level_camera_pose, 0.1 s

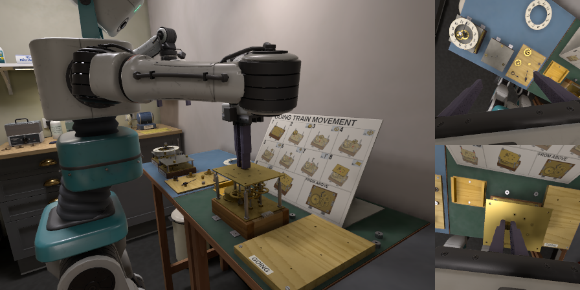R 60 203 677, 0 100 0, 49 0 -87, 13. L -184 40 1054, 0 100 0, 92 0 -40, 128. Base. Camera 357, -1 21 98, 100 7 0
R515551419500600500549500413013 L454510514500600500592500460128 B500500500

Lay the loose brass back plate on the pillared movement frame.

R515552419500600500549500413000
